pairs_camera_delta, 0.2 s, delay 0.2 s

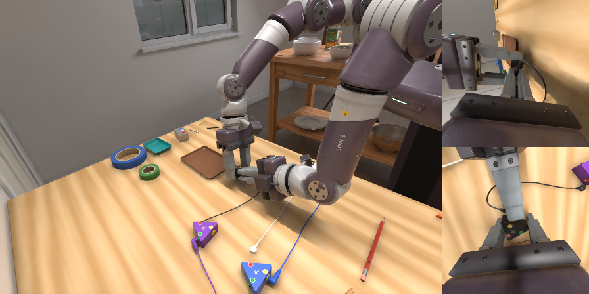R 48 66 635, 10 96 27, -76 25 -60, 48. L 63 72 611, -62 1 79, 20 97 14, 8. Camera 428, -7 -85 -52

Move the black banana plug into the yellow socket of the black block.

R: position x=+0 y=-1 z=-7 rotation rx=-0.9 ry=+0.6 rz=+0.1 grip=-10 | L: position x=-1 y=-1 z=+10 rotation rx=+0.2 ry=+0.6 rz=-0.2 grip=-8
